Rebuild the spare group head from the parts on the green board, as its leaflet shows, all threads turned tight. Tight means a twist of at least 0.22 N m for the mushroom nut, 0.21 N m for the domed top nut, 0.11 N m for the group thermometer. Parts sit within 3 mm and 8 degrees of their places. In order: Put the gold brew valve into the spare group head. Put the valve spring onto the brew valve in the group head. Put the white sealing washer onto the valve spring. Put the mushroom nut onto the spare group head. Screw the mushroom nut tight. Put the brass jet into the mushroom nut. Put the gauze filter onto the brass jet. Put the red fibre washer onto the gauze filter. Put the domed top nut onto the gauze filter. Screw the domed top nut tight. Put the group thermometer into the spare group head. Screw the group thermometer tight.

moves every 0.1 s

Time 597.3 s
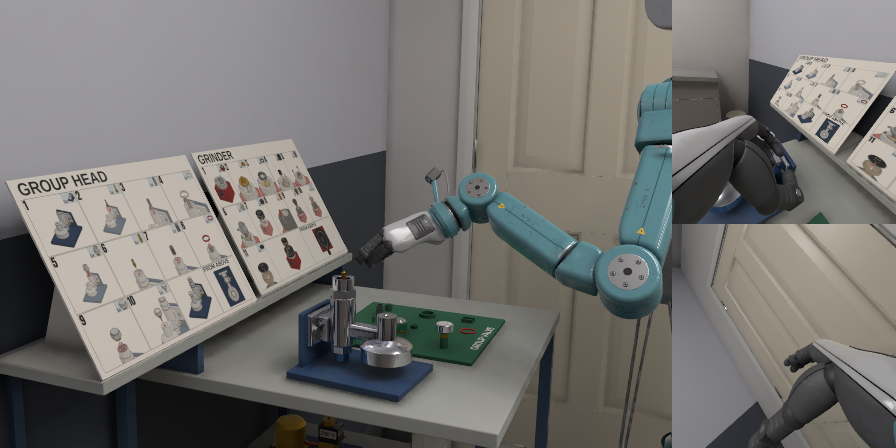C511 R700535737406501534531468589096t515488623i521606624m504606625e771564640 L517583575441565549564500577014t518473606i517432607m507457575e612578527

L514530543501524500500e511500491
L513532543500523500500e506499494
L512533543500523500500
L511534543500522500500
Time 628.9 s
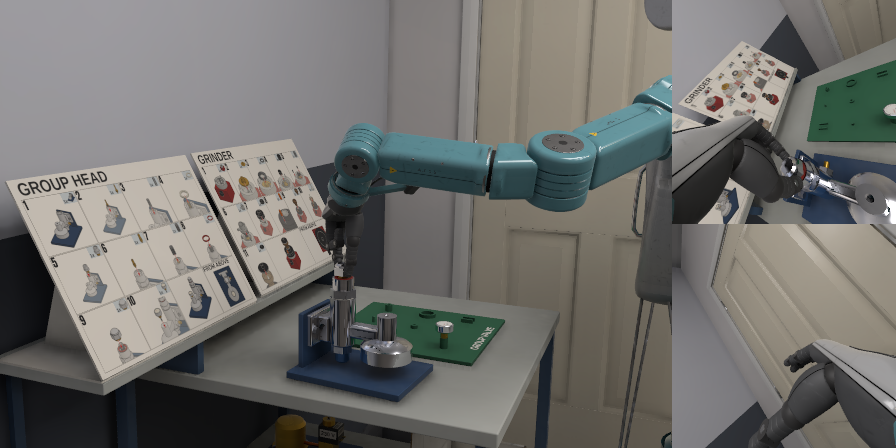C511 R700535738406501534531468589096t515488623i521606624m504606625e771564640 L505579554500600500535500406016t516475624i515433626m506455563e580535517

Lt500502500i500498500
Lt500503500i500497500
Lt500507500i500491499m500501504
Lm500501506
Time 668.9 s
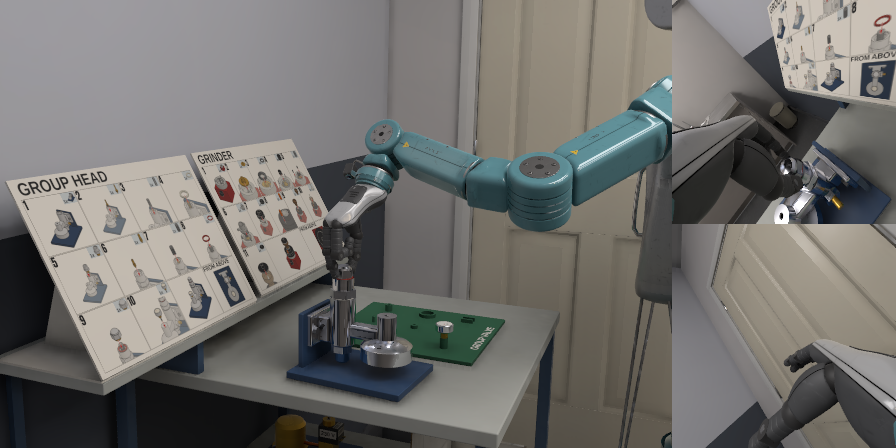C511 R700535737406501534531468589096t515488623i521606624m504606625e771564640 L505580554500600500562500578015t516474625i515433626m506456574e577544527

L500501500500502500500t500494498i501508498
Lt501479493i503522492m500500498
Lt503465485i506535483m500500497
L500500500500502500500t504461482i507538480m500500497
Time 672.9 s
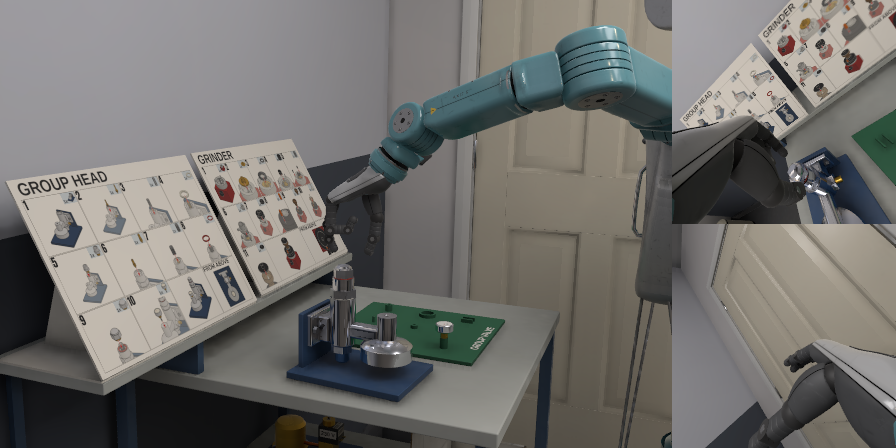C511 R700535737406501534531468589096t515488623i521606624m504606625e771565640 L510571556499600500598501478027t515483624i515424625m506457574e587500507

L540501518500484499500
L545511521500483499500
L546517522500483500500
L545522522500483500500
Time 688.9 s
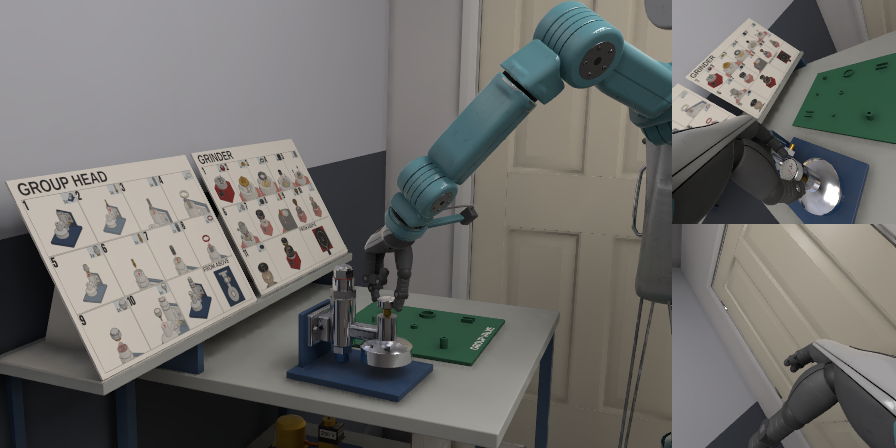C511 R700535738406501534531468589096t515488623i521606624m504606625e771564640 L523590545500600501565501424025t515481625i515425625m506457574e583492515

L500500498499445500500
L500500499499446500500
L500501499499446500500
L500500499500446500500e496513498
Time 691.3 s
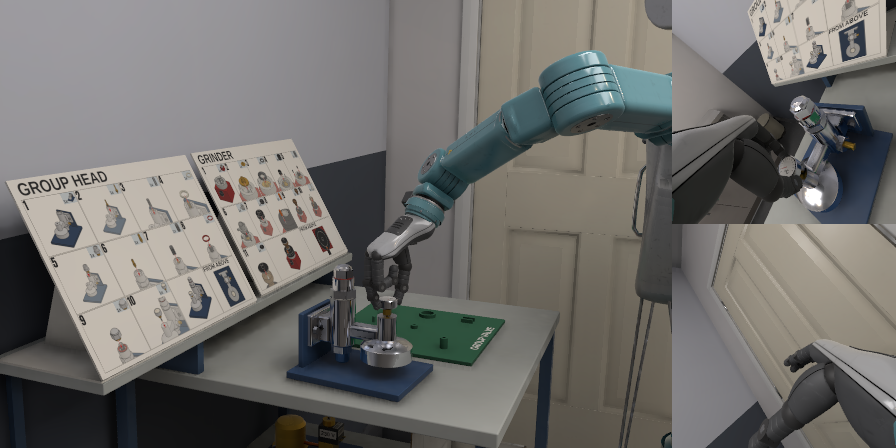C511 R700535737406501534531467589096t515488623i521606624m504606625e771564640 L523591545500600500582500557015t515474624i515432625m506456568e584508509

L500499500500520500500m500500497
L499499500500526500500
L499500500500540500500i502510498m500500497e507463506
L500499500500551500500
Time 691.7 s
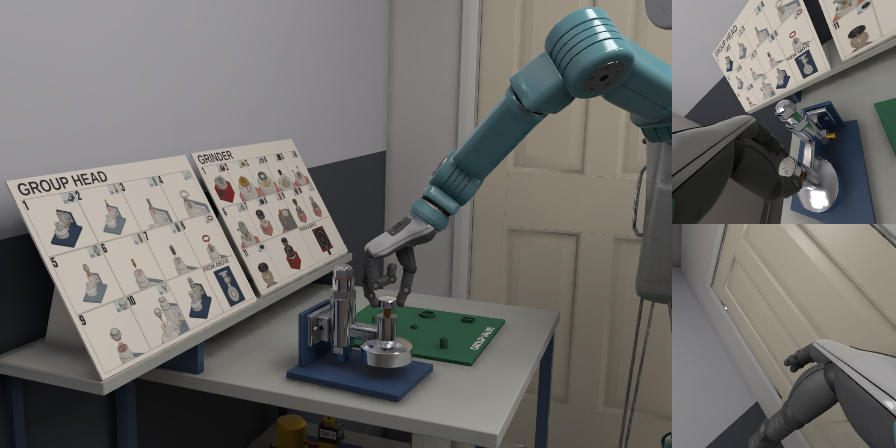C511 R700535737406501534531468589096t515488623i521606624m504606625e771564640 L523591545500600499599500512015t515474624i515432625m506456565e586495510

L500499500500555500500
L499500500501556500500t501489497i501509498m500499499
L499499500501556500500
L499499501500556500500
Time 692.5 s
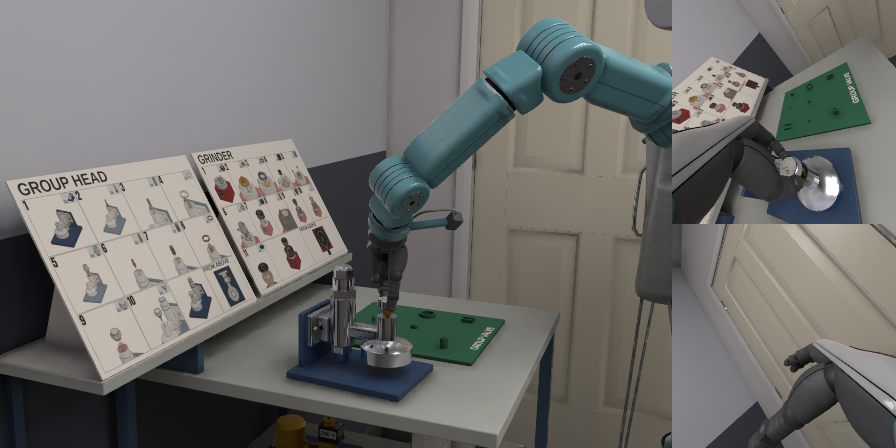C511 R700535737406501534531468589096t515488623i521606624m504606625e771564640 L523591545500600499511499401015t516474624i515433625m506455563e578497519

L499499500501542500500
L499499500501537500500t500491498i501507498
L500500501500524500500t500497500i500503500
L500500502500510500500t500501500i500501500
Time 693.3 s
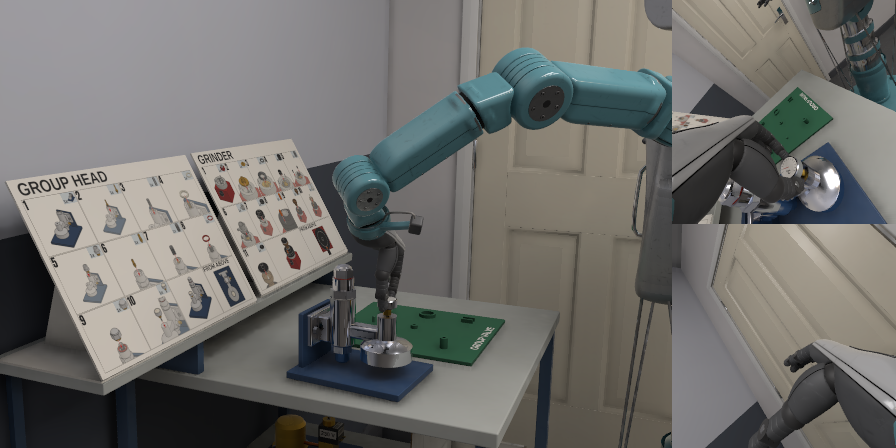C511 R700535738406501534531468589096t515488623i521606624m504606625e770565640 L523590545499600500466500406020t516477625i515430626m506455563e571507527

Lm500501506
L500500500500499500500m500502507
L500500500500494500500m500501507
L500501500500486500500m500500505
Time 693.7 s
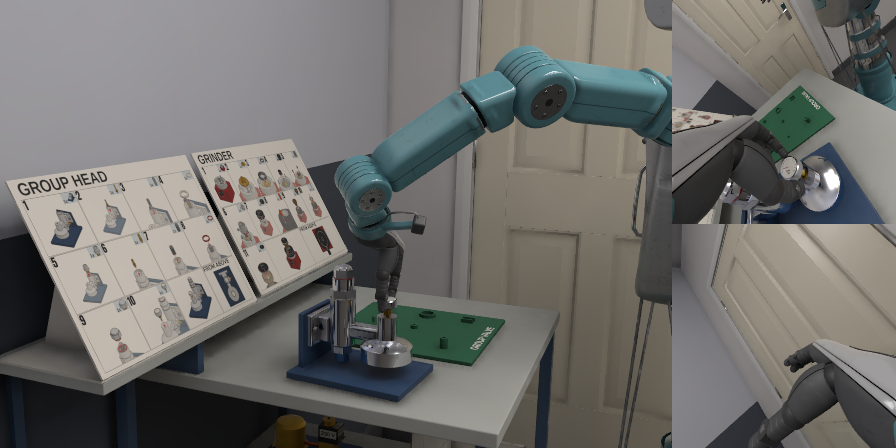C511 R700535738406501534531468589096t515488623i521606624m504606625e770565640 L523590545500600500472500404025t515481624i515426626m506457571e572506526

L500500499500473500500
L500500500500462500500m500499502
L500500501501456500500e521475479
L500500501501454500500m500500501
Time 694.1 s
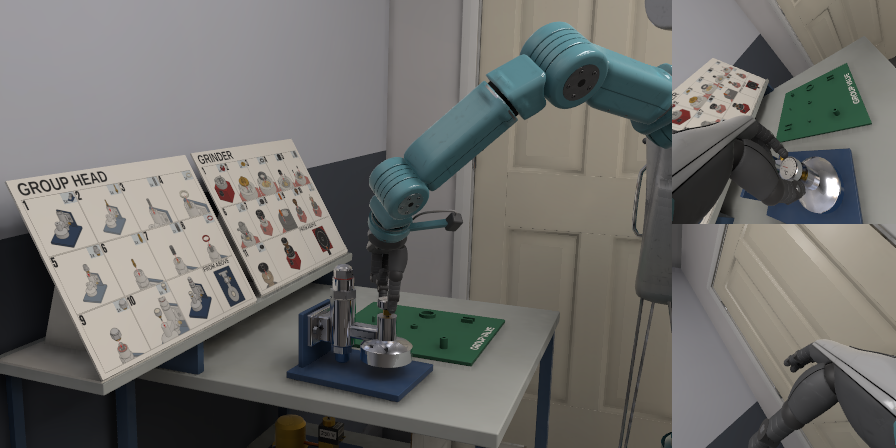C511 R700535737406501534531468589096t515488623i521606624m504606625e770565640 L523591545500600500527500404025t515481624i515425626m506456574e579499517

L499499500500450500500
L500500499500447500500
L500500498500446500500
L500500498499446500500
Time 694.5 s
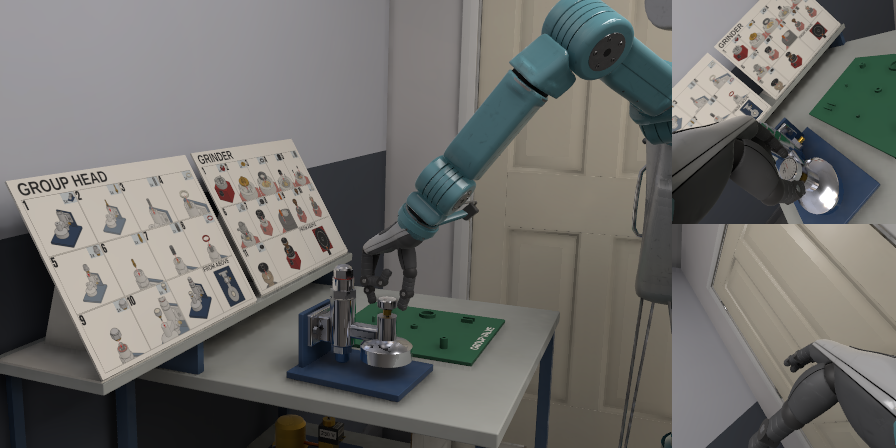C511 R700535737406501534531468589096t515488623i521606624m504606625e770565640 L523590545500600501587500450025t515481624i515425626m506457574e586489514

L500500499499446500500
L500500500499445500500e499511495
L500501499499445500500
L499501499499447500500e489532498
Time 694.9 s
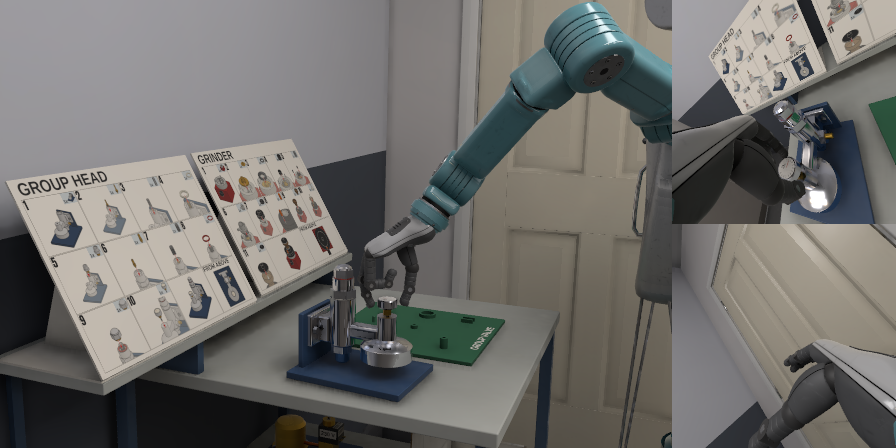C511 R700535738406501534531468589096t515488623i521606624m504606625e770565640 L523591545500600501596500528025t515481624i515425626m506457574e586493511

L499500499499455500500
L500499498499466500500
L501499497499472500500e490519506
L500500497499474500500t500499500i500502500
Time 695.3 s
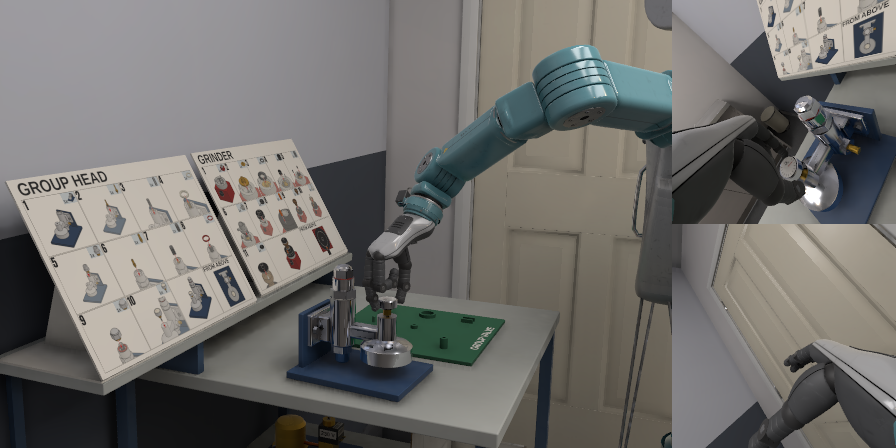C511 R700535737406501534531467589096t515488623i521606624m504606625e770565640 L523591544500600500571500571025t515481624i515425626m506457574e582507511

L499500500499471500500t500495500i500506500
L499500501500466500500
L500500502500469500500t500495500i500506500
L500500501500478500500t500496500i500506500
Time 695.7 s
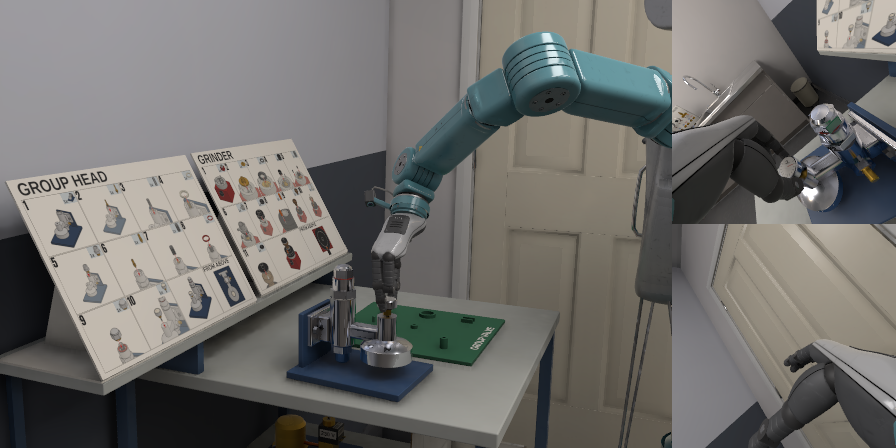C511 R700535738406501534531468589096t515488623i521606624m504606625e770565640 L523591545500600500533500594017t516476624i515431626m506457574e574502524

L500499500500489500500t500496500i500502500
Lt500499500
L500500500500505500500t500497499i500507498
L500500500499512500500t500493498i501511497m500500497
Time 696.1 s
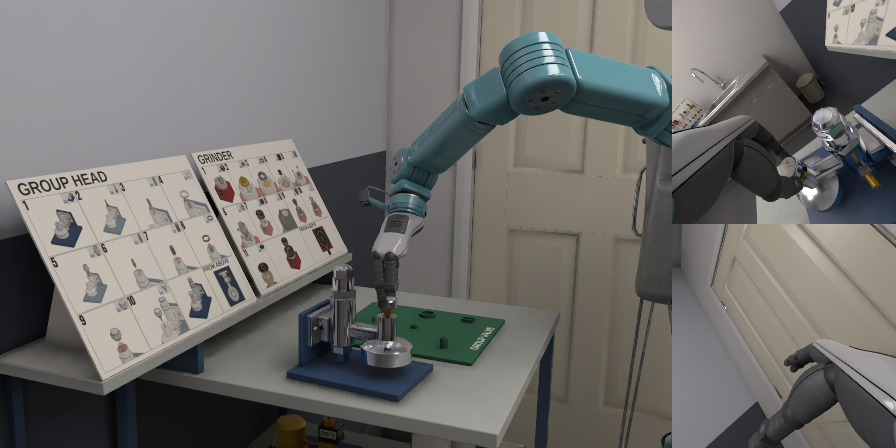C511 R700535738406501534531468589096t515488623i521606624m504606625e770565640 L523591545500600500532500595016t515475624i515432626m506457574e573502526

L500500500500523500500t501490497i502514496
L500499499500535500500t500490498i502512497m500500497
L500499500500536500500m500500497
L500499500500527501500t500489498m500500497
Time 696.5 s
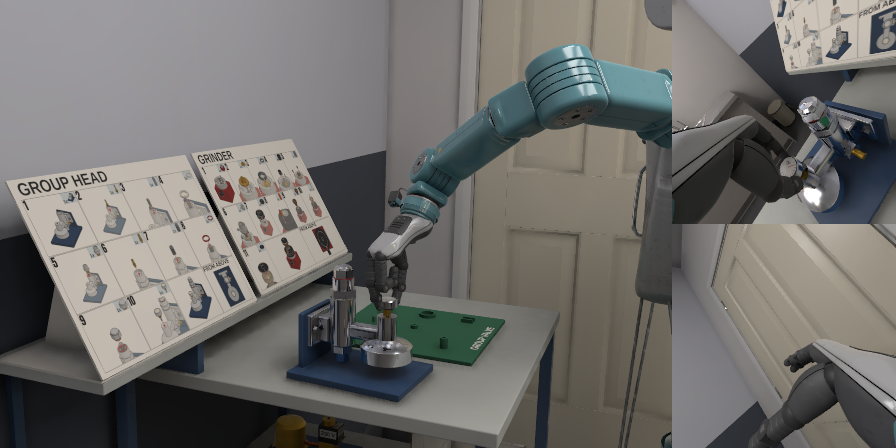C511 R700535737406501534531467589096t515488623i521606624m504606625e771565640 L523591544500600500570500571015t516475624i515434625m506456570e580506514

Re500500500 L500500502500521500500m500500497e517515479
L500500502500519500500
L500499501500518500500m500500497
L500499500500518500500
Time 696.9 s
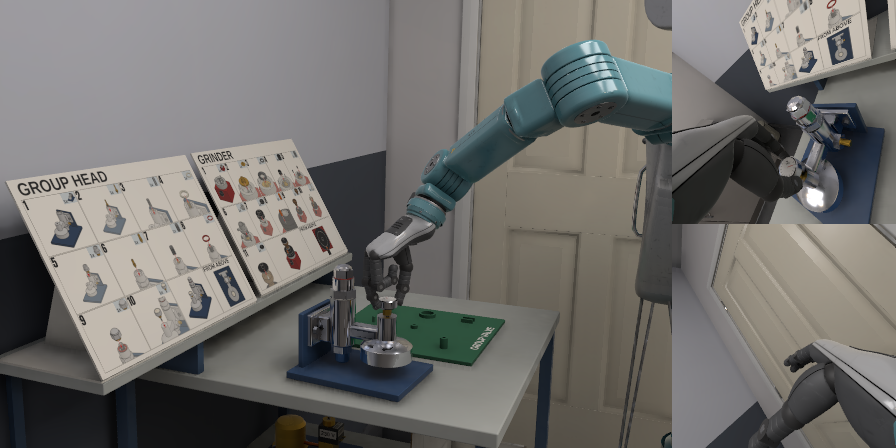C511 R700535737406501534531468589096t515488623i521606624m504606625e771564640 L523591545500600500587500549015t515474624i515433625m507456567e584505509

L500500501500526500500
L500500501501540500500m500500497e507463506
L500499500501551500500
L500499500500555500500
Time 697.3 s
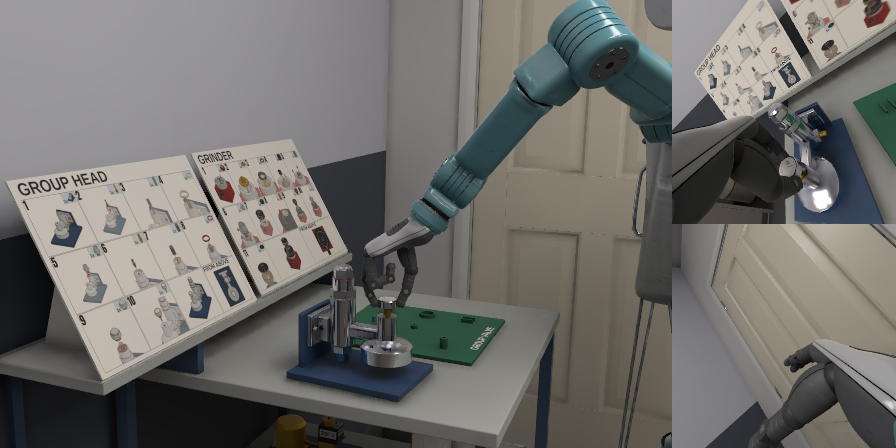C511 R700535738406501534531468589096t515488623i521606624m504606625e770565640 L523591545500600500600500490015t515475624i515433625m507456563e587492511

L500499501500556500500m500499499
L500499501501556500500
L499499501501556500500
L499499502500556500500e484518509
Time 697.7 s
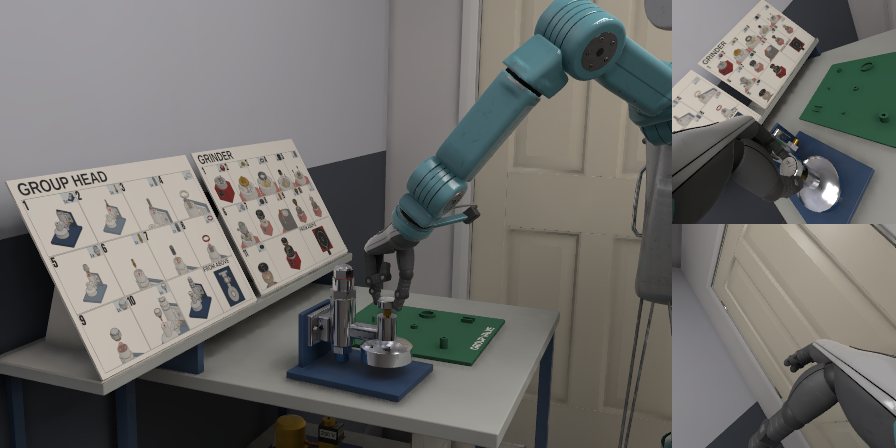C511 R700535738406501534531468589096t515488623i521606624m504606625e771565640 L523591545499600500561500420016t516475624i515433625m507456563e584489516

L500499501500554500500
L500500500500550499500
L500500500500546499500
L500499500500542499500e480525523
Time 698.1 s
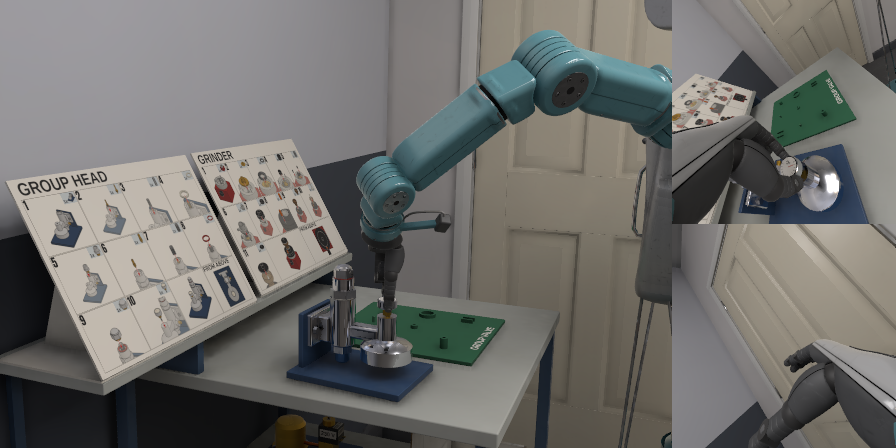C511 R700535738406502534531468589096t515488623i521606624m504606625e771565640 L523591545500600499493499400015t516474624i515433625m507456563e577501519

Re502498500 L500499500501536500500t500493498i501508498
L500500501501522500500t500499500i500503500
L500500501500509500500t500501500i500501500
Lt500502500i500499500
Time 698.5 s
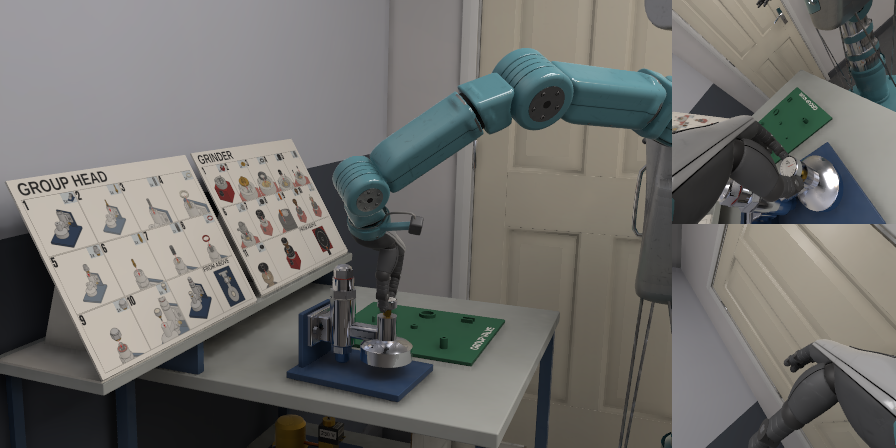C511 R700535737406501534531468589096t515488623i521606624m504606625e771564640 L523591545499600500466499406017t516475625i515431626m507455563e571507527

L500500500t500502500i501499500
Lt500503500i501498500
Lt500505500i501494500m500501502
Lt499504500i500495499m500501506
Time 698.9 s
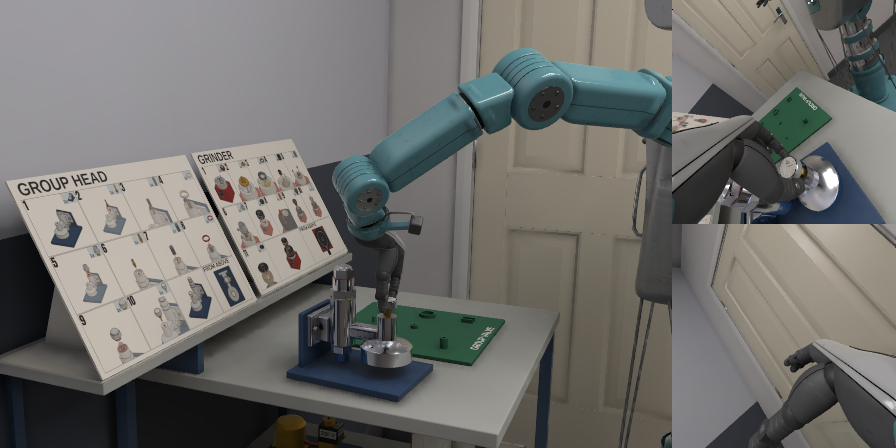C511 R700535737406501534531468589096t515488623i521606624m504606625e771564640 L523591545500600500466499406023t516479625i516427626m507456564e571507527

L500500500501498500500m500501508
L500500501501493500500m500501507
L500500500500485500500m500500505
L500500500500472500500m500499503
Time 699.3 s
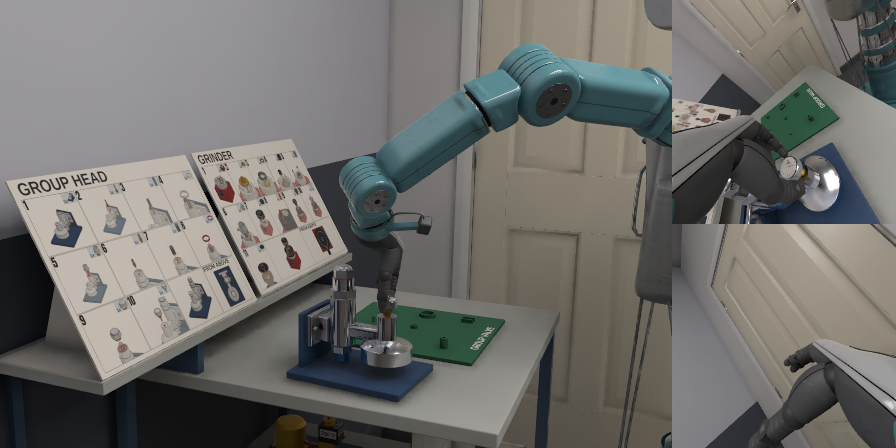C511 R700535738406501534531468589096t515488623i521606624m504606625e771564640 L523591545500600500481500402025t516481625i515425625m507457572e573505524

L500500500500461500500m500499502e521479474
L500500501500456500500
L500499501500453500500
L499499500500450500500
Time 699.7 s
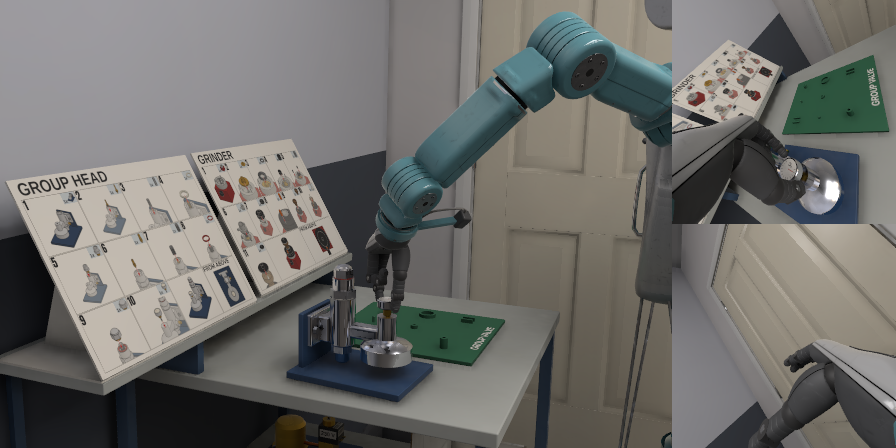C511 R700535738406501534531468589096t515488623i521606624m504606625e771564640 L523591545500600500545500411025t515481625i515425625m507456574e581495516

L500500499500447500500
L500500498500446501500
L500500498500445501500
L500501499499445500500
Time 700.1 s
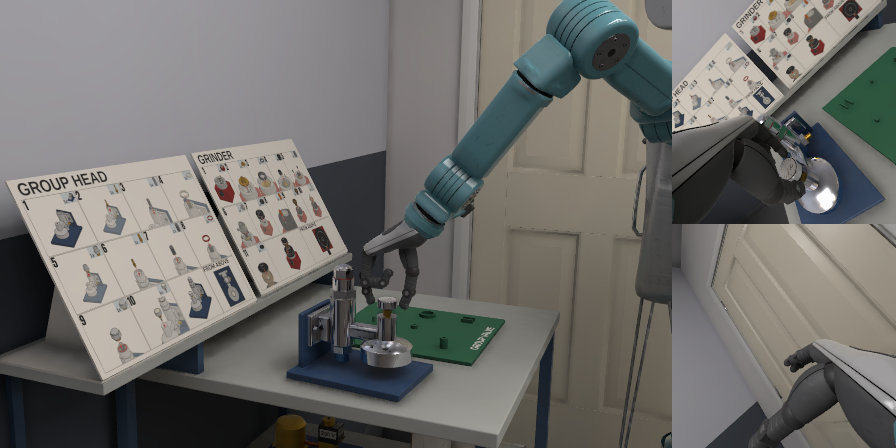C511 R700535737406501534531468589096t515488623i521606624m504606625e771564640 L523591545500600501596501471025t515481625i515425625m507456574e587489512

L500501499499446500500
L499500499499446500500e492522498
L499499500500447500500
L500500499499457500500
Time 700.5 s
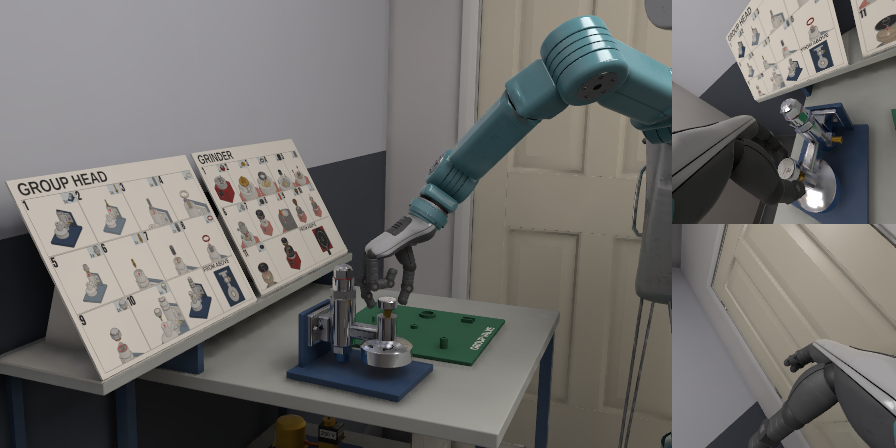C511 R700535738406501534531468589096t515488623i521606624m504606625e771564640 L523591546500600501589500545025t515481625i515425625m507456574e584498511

L500500498499468500500e495542494
L501500496499474500500e491521505
L501500497499475500500e484492520
L499499500499473500500t500494500i500504501e477478534
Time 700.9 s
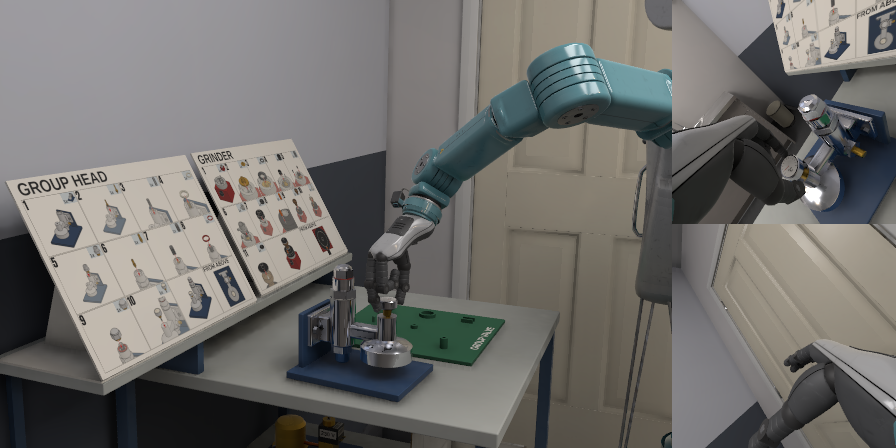C511 R700535737406501534531467589096t515488623i521606624m504606625e771564640 L523591544500600500564500577025t515481625i515425625m507456574e580506513

L498499502500468500500
L500500502500468500500i500504500
L500500501500476500500t500495500i500507500
L500500500500487500500t500496500i500507500
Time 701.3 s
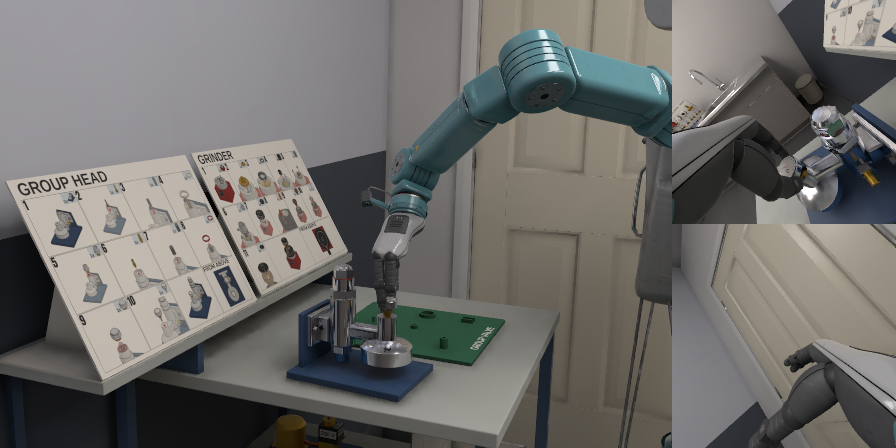C511 R700535738406501534531468589096t515488623i521606624m504606625e771564640 L523591545500600500530500596016t515474625i515430626m507456574e573501526

Lt500495500i500501500
L500500500500503500500t500497499i500504499
L500500500500510500500t500493498i501508498m500500498
L500500499500520500500t500490497i501512497m500500497
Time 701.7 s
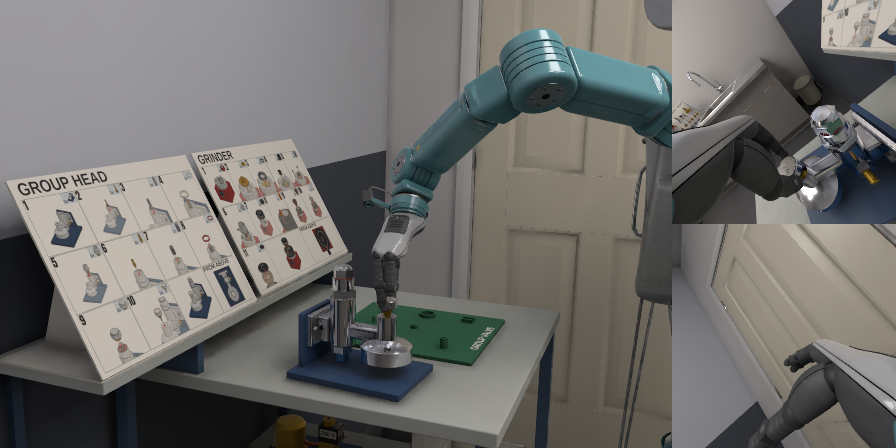C511 R700535738406501534531468589096t515488623i521606624m504606625e771564640 L523591545500600500537500593015t516474624i515431626m507456573e573501526

L500500498500533500500m500500497
L500499499500538500500t500488497i501512497m500500497
L500500500500534500500m500500497e524518466
L500500502500529500500m500500497e515500483
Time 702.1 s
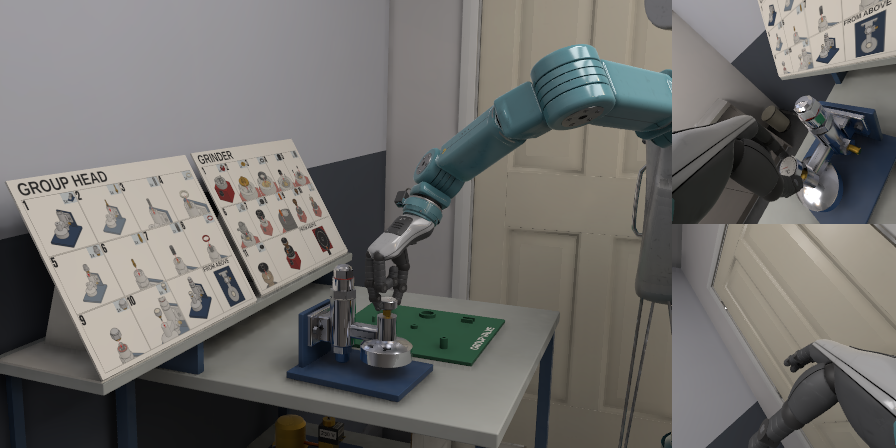C511 R700535737406501534531467589096t515488623i521606624m504606625e771564640 L523591545500600500577500564015t516474624i515433625m507456569e582506512

L500500501500526501500
L500500500500527501500m500500497
L499499500500538500500
L499499500500549500500e509466504
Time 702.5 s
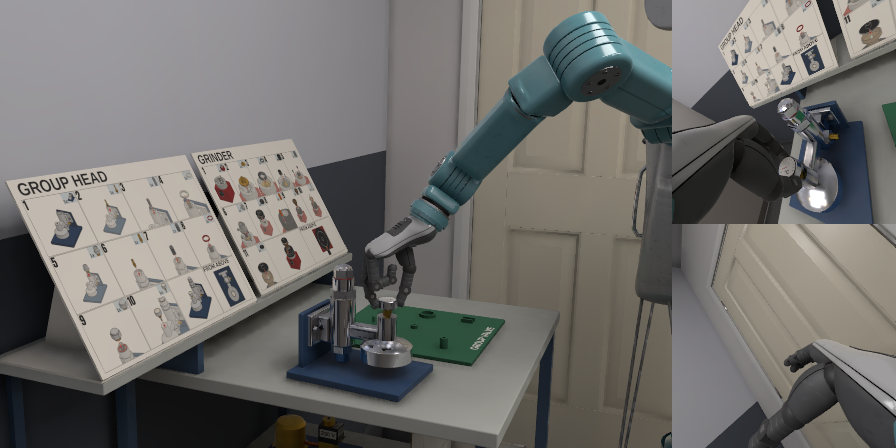C511 R700535737406501534531467589096t515488623i521606624m504606625e771564640 L523591545500600500598500520015t515474624i515432625m507456566e585496511

L500499500500554500500i502511497m500500497
L500500500500555500500
L499500500500556500500
L499499501500556500500
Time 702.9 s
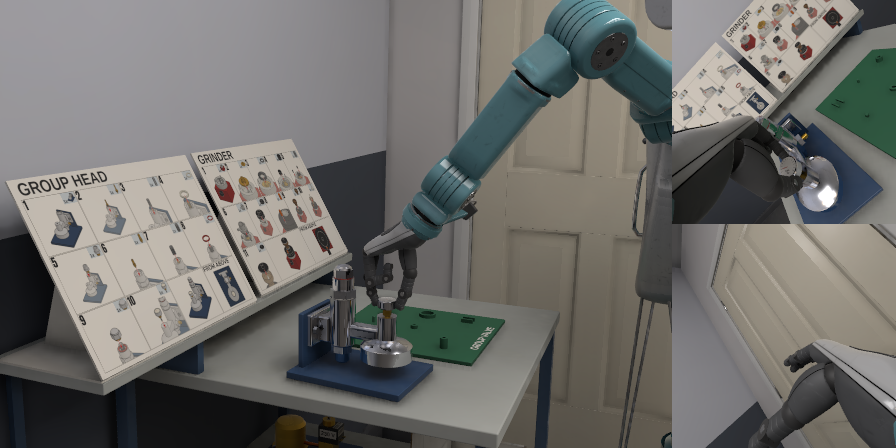C511 R700535737406501534531468589096t515488623i521606624m504606625e771564640 L523591545499600499582500443015t515474624i515433625m507456563e586489513

L499499502500556500500
L499499502501555500500
L500499501501551499500
L500499501500547499500
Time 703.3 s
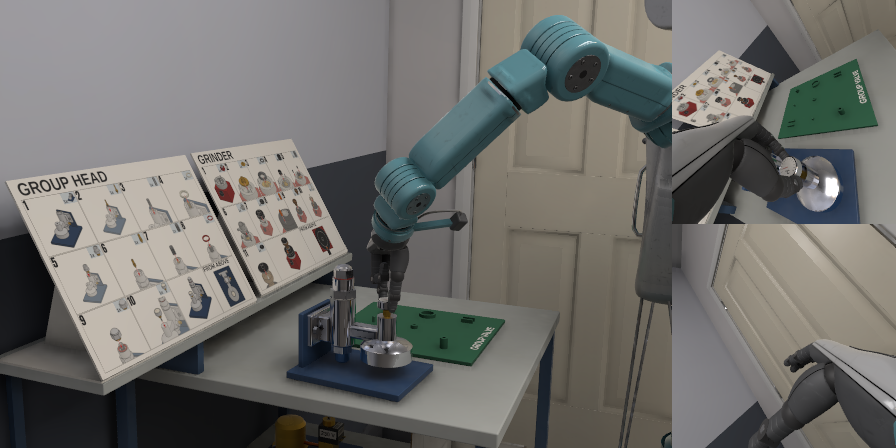C511 R700535737406501534531467589096t515488623i521606624m504606625e771564640 L523591545500600500518500402015t515474624i515433625m507456563e580496517

L500499500500543500500
L500499500500540500500
L500499500500530500500t500494499i501506499
L500499501501516499500t500501500i500501500
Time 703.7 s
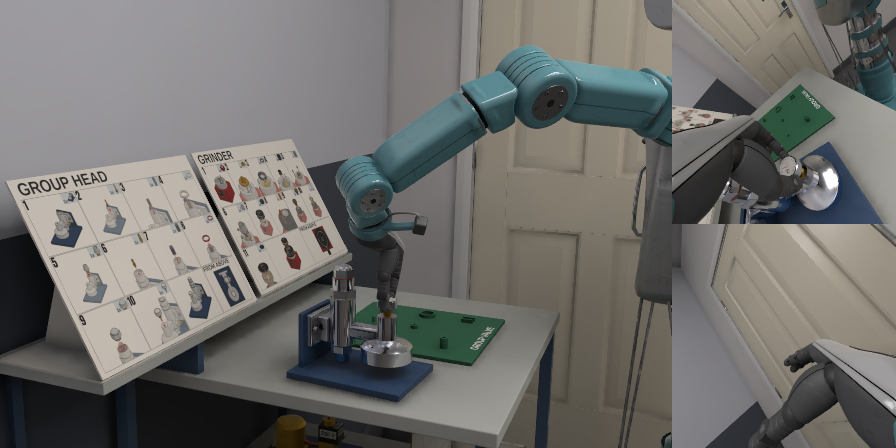C511 R700535738406502534531468589096t515488623i521606624m504606625e771564640 L523591544499600500468499405015t516474624i515432626m507456563e572506525

Lt500502500i500499500
L500500501500501500500t500502500
Lt500502500i500498500
Lt500503500i500498500
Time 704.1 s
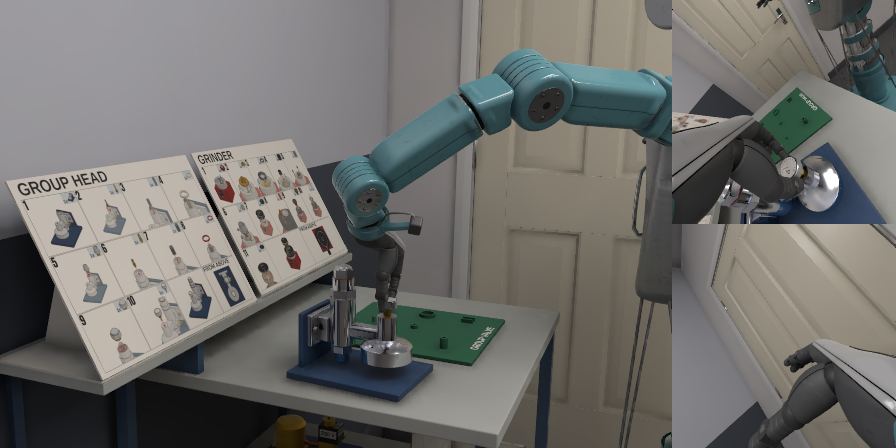C511 R700535737406501534531468589096t515488623i521606624m504606625e771564640 L523591545500600500466500406019t516477625i515430626m507456563e571507527

Lt499505500i500496500m500501504
Lm500500506
L500500500500495500500i500497500m500500506
L500500500500489500500t500501500m499500506
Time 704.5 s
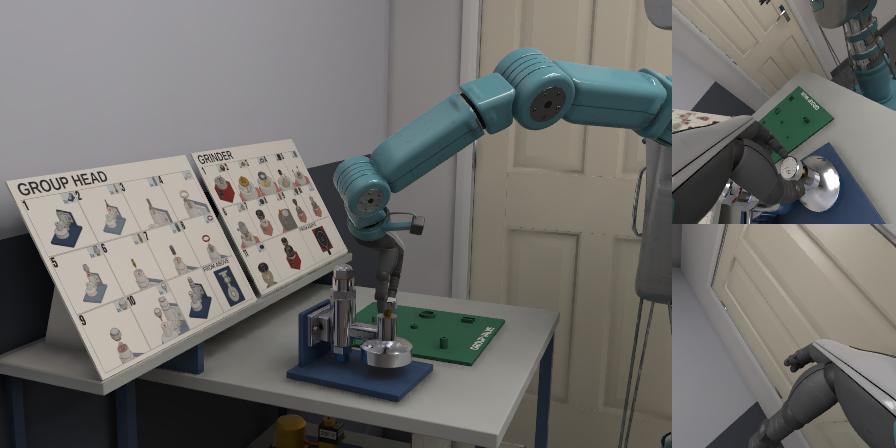C511 R700535738406501534531468589096t515488623i521606624m504606625e771564640 L523591545500600500470500405025t515481625i515426626m507456569e572507526

L500500499500477500500m499500505
L500500499500466500500
L501500501501460500500m500500502
L500500501501457500500
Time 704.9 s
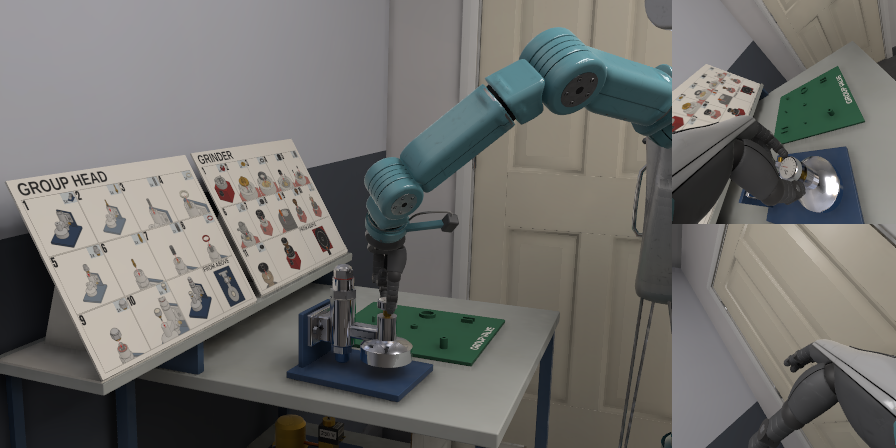C511 R700535737406501534531467589096t515488623i521606624m504606625e771564640 L523591545500600500519500402025t515481625i515425626m506457573e579501517

L499500501500453500500m500500501
L499499499500449500500
L500499498500447500500
L500500498499446500500
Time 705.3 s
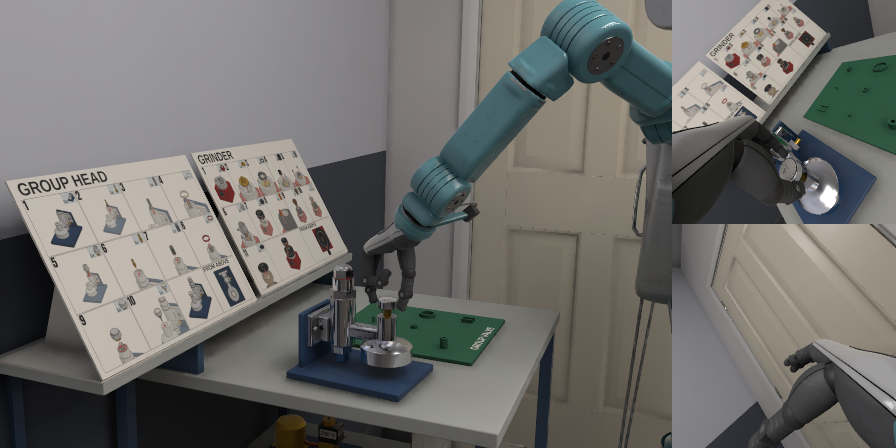C511 R700535737406501534531468589096t515488623i521606624m504606625e771564640 L523591545500600501581500441025t515481625i515425626m506457574e585490513

L500501499499445500500
L500501499499445500500
L500500499499446500500
L499500499499446500500
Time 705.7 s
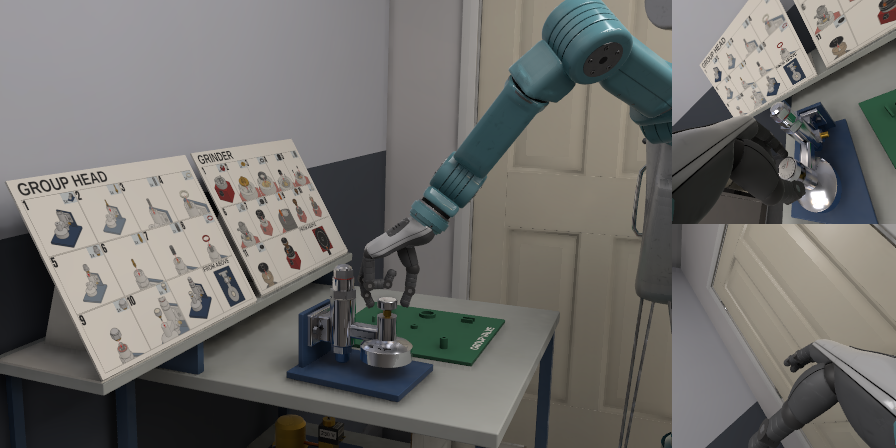C511 R700535737406501534531468589096t515488623i521606624m504606625e771564640 L523591545500600501598500518025t515481625i515425626m506457574e586490513

L499500499499449500500
L500500499499456500500
L501500497499463500500e486524509
L500499496499465500500t500496500i500504500
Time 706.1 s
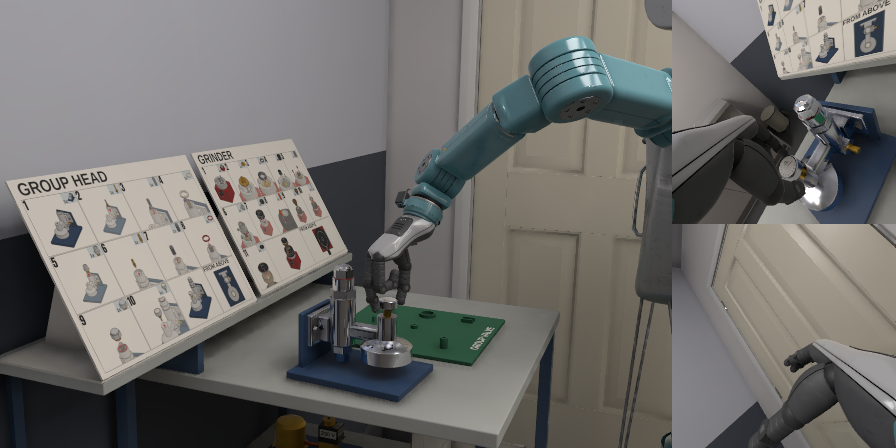C511 R700535737406501534531467589096t515488623i521606624m504606625e771564640 L523591544500600501569499572025t515481625i515425626m506457574e581504513

L499499500499464500500t500494500i500506500
L500500502499464500500i500506500
L500500502500473500500t500495500i500506500
L500500501500484500500t500495500i500506500
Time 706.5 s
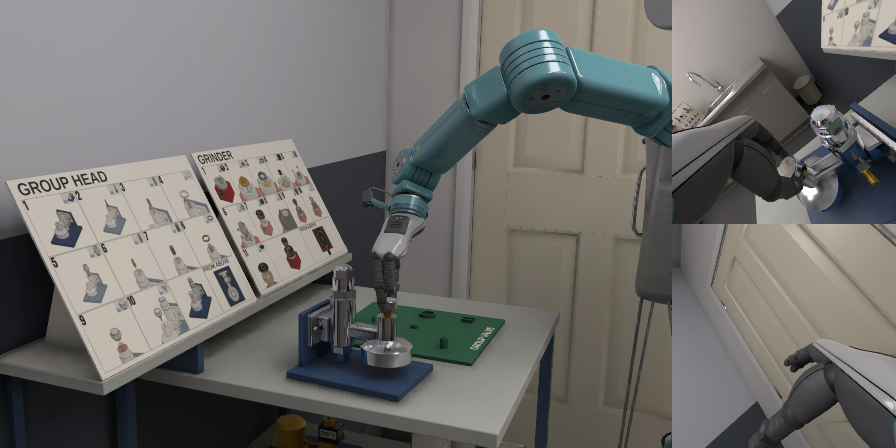C511 R700535738406501534531468589096t515488623i521606624m504606625e771564640 L523591545500600500531500595016t515475625i515431626m506457574e573501526

Lt500495500i500501500
L500500500500500500500t500498499i500504499
L500500500500508500500t501494498i501508498m500500499
L500500499500517500500t501491498i502513497m500500497
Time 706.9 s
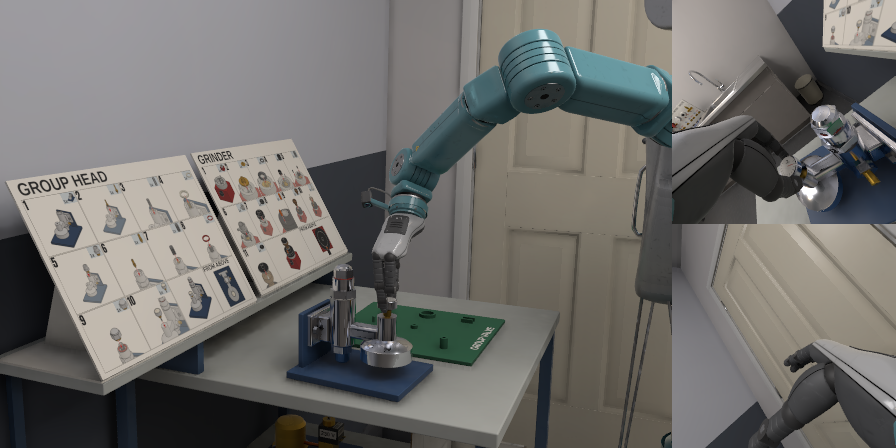C511 R700535738406501534531468589096t515488623i521606624m504606625e771564640 L523591545500600500535500594015t516474624i515432626m506457573e573501526

L500499499500529500500t501490498i502513497e515504474
L499499499500539500500t500489498m500500497
L500500501500540500500m500500497e522506469
L500500502500537501500m500500497e517488483
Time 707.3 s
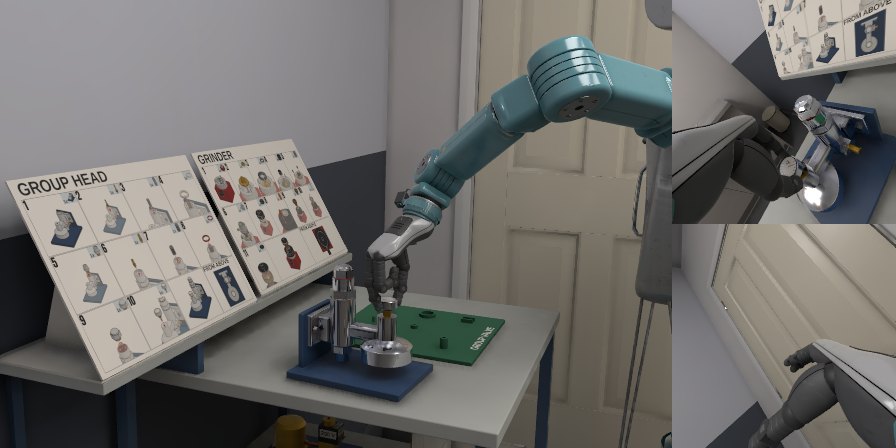C511 R700535737406501534531467589096t515488623i521606624m504606625e771564640 L523591544500600500578500563015t516474625i516433626m506457569e580504514

L500500501500536501500m500500497
L499500501500542500500
L500500500500550500500m500500497
L500499500501554500500
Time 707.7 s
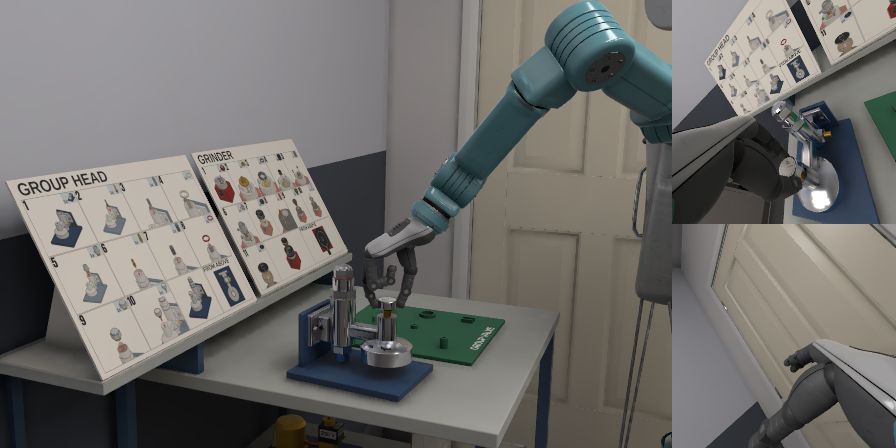C511 R700535737406501534531467589096t515488623i521606624m504606625e771564640 L523591545499600500600501502015t515474625i515433626m506457566e586493511

L500500500501555499500t502489497m500500497
L500500501500556500500
L500499501500556500500
L500499502500556500500i501511497m500499499
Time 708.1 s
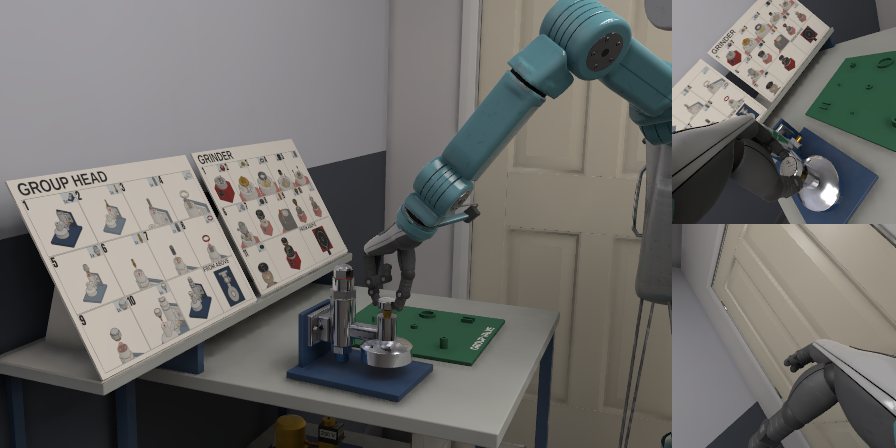C511 R700535737406501534531468589096t515488623i521606624m504606625e771564640 L523591545499600499570500428015t516474624i515433626m506457564e585489514

L500499502500555499500
L500499501501551499500
L500499501501547499500
L501499500500543499500
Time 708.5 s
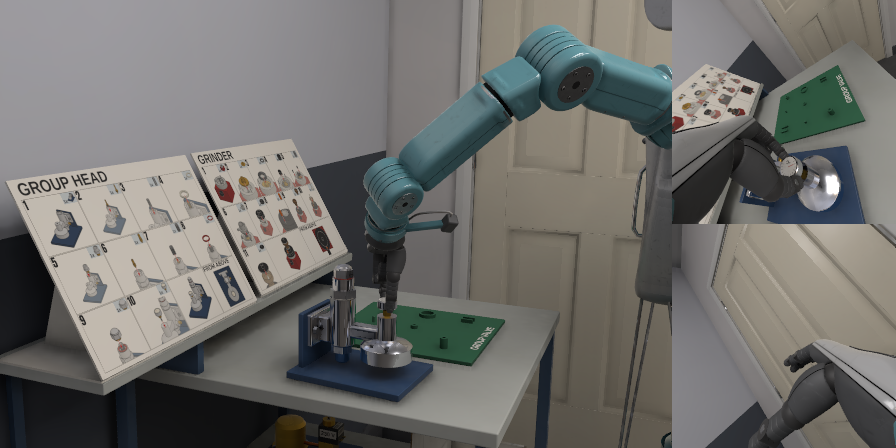C511 R700535737406501534531468589096t515488623i521606624m504606625e771564640 L523591545500600500503500400015t516474624i515433626m506456563e578500518

L501499500500540500500
L500499500500532500500t500494499i501506499
L500499501501518499500t500499500i500501500
Lt500502500i501500500
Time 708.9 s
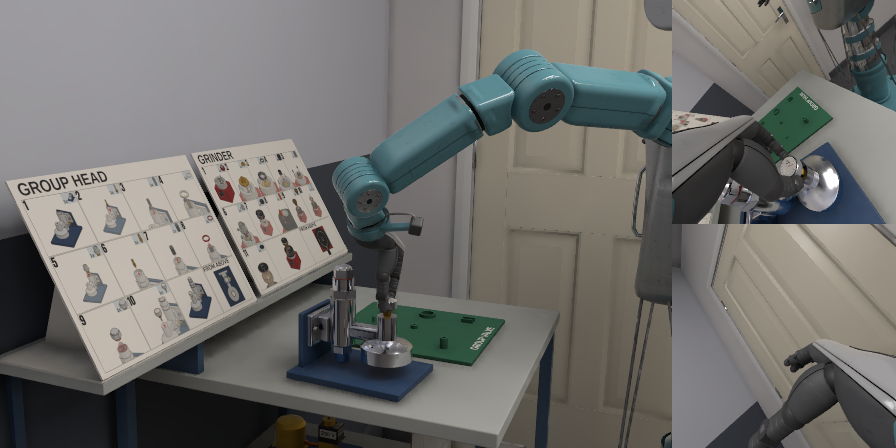C511 R700535738406501534531468589096t515488623i521606624m504606625e771564640 L523591545500600500466500406016t517475625i515432626m506456563e571508527

L501500500500501500500t500502500i500499500
Lt500502500i500498500
Lt500503500i500498500
L500500500t499505500i500495500m500501504
